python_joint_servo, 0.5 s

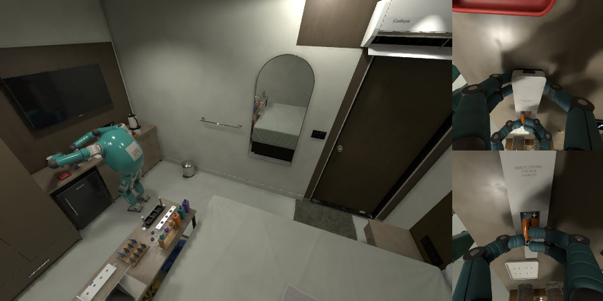R joints 104 13 -84 69 86 -92 90, 459 69 26, -4 -22 -97, 98 -21 1, 4, tips 0 -13 130, 12 9 131, -12 9 130. L joints 82 66 -72 97 -82 67 33, 489 190 20, -7 -29 -96, 98 -21 -1, 44, tips 0 32 145, 12 -29 146, -12 -29 146. Torso joints 431. Base. Camera -1501 1485 1414, 12 -81 -57, -99 -16 2
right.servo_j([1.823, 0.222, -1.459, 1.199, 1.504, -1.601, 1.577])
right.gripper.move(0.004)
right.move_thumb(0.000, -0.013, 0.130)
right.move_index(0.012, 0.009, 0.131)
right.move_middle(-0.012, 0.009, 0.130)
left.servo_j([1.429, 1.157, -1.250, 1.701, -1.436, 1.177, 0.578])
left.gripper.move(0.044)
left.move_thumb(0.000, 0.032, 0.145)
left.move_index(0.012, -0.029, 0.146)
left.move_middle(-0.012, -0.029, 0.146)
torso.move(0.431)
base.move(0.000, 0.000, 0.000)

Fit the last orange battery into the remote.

right.servo_j([1.812, 0.215, -1.462, 1.188, 1.495, -1.594, 1.572])
right.gripper.move(0.000)
right.move_thumb(0.000, -0.009, 0.128)
right.move_index(0.012, 0.007, 0.130)
right.move_middle(-0.012, 0.006, 0.129)
left.servo_j([1.429, 1.156, -1.250, 1.699, -1.435, 1.178, 0.577])
left.gripper.move(0.029)
left.move_thumb(0.000, 0.009, 0.139)
left.move_index(0.012, -0.012, 0.141)
left.move_middle(-0.012, -0.011, 0.140)
